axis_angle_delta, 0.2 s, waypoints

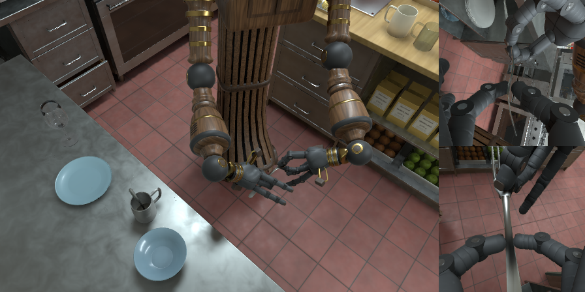R 616 -126 78, -4 79 -62, 90 30 33, 7, tips 0 -15 129, 23 97 134, 0 9 130, -23 101 130. L 591 -75 106, -29 -84 -47, -26 -40 88, 0, tips 0 8 144, 23 -77 145, 0 -8 146, -23 -78 145. Camera 1098 -412 1041, -55 13 -82, 22 98 1

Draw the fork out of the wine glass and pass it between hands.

right position: -0.1 -0.1 0.0; gripper: 0.0; thumb: 0.0 0.8 -0.5; index: 0.0 -0.5 0.4; middle: 0.0 -1.0 -0.6; ring: 0.0 -0.6 0.5
left position: -0.1 -0.1 0.0; thumb: 0.0 -2.0 -1.1; index: 0.0 0.0 0.0; middle: 0.0 3.2 -2.0; ring: 0.0 0.0 0.0
